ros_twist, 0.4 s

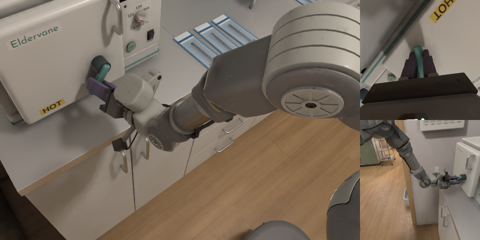R 678 312 995, 96 19 -21, -3 80 60, 18. Camera 235 491 1549, 38 -41 -83, -62 -78 10

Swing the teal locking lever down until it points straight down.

twist: {linear: {x: 0.002, y: -0.028, z: -0.014}, angular: {x: -0.67, y: -0.03, z: 0.00}}
gripper: {position: 0.000}
